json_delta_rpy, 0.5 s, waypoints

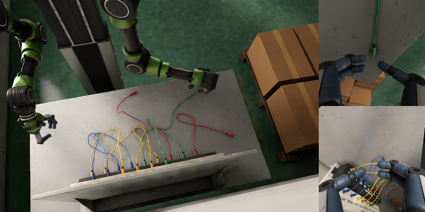R 320 -199 1064, 9 24 -97, -94 34 -1, 24, tips 0 -21 129, 12 20 131, -12 20 130. L 156 574 916, -6 22 -97, -94 -35 -2, 24, tips 0 21 130, 12 -20 131, -12 -20 130. Base. Camera 724 216 2153, -37 7 -93, 19 98 0

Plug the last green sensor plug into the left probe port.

{"right": {"position": {"x": 0.1, "y": -0.1, "z": -0.1}, "thumb": {"thumb_x": 0.0, "thumb_y": -0.8, "thumb_z": -0.2}, "index": {"index_x": 0.0, "index_y": -0.2, "index_z": 0.2}, "middle": {"middle_x": 0.0, "middle_y": 0.3, "middle_z": 0.1}}, "left": {"position": {"x": -3.2, "y": 2.1, "z": -5.5}, "rotation": {"roll": -0.3, "pitch": 0.5, "yaw": 0.6}, "thumb": {"thumb_x": 0.0, "thumb_y": -0.1, "thumb_z": 0.1}, "index": {"index_x": 0.0, "index_y": -0.2, "index_z": 0.0}}, "base": {"forward": 0.1, "left": 0.0, "turn_left": 0.0}}
